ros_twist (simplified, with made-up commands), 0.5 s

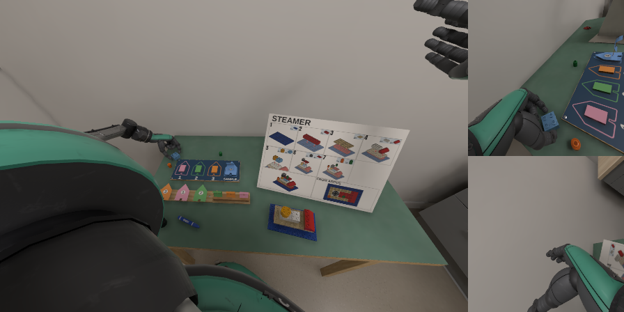R 553 -37 534, 58 80 15, 80 -53 -28, 96, tips 15 -12 123, 21 106 124, 4 106 125, -13 107 122, -28 104 102. L 363 611 25, -5 -33 -94, -99 13 0, 23, tips 15 -21 125, 15 -74 126, 6 -43 74, -10 -40 66, -21 -39 60. Base. Head 34 44. Camera 97 46 577, 55 40 -73, 56 -83 -4

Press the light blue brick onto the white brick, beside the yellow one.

right_twist: {linear: {x: 0.000, y: 0.000, z: 0.000}, angular: {x: 0.00, y: 0.00, z: 0.00}}
right_gripper: {position: 0.096}
right_thumb: {thumb_x: 0.000, thumb_y: 0.000, thumb_z: 0.000}
right_index: {index_x: 0.000, index_y: 0.000, index_z: 0.000}
right_middle: {middle_x: 0.000, middle_y: 0.000, middle_z: 0.000}
right_ring: {ring_x: 0.000, ring_y: 0.000, ring_z: 0.000}
right_little: {little_x: 0.000, little_y: 0.000, little_z: 0.000}
left_twist: {linear: {x: 0.000, y: 0.000, z: 0.000}, angular: {x: 0.00, y: 0.00, z: 0.00}}
left_gripper: {position: 0.000}
left_thumb: {thumb_x: 0.000, thumb_y: -0.027, thumb_z: -0.004}
left_index: {index_x: 0.002, index_y: 0.026, index_z: -0.004}
left_middle: {middle_x: 0.000, middle_y: -0.001, middle_z: -0.002}
left_ring: {ring_x: 0.000, ring_y: 0.000, ring_z: -0.002}
left_little: {little_x: 0.000, little_y: -0.001, little_z: -0.002}
cmd_vel: {linear: {x: 0.000, y: 0.000}, angular: {z: 0.000}}
head: {pan: 0.00, tilt: 0.00}
